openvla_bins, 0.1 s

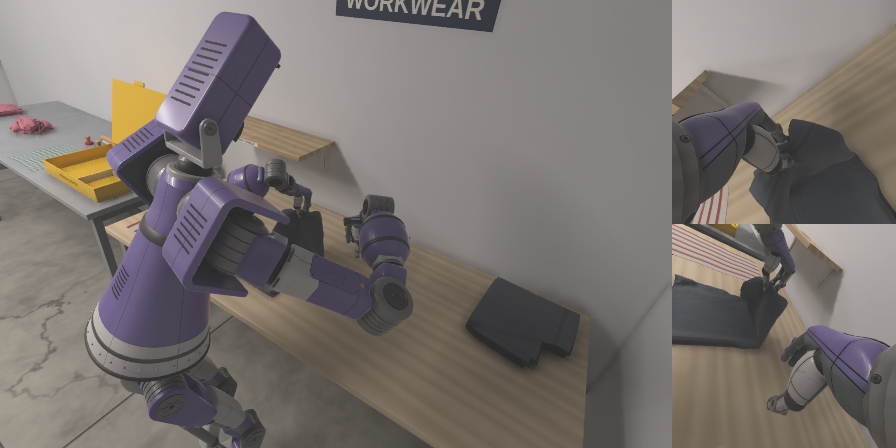R 55 69 1100, -7 84 53, -24 -53 81, 60, tips 15 9 124, 21 84 126, 4 84 125, -13 85 122. L -120 -37 1266, -4 82 57, -60 44 -67, 3, tips 16 -34 124, 24 -52 126, 7 -52 126, -13 -48 122. Base. Camera 1639, 7 -84 -53

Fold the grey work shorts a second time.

128 128 128 128 128 128 161 128 128 128 128 128 128 128 128 128 128 128 128 123 133 121 128 128 128 0 128 128 128 128 128 128 128 128 128 128 128 128 128 128 128
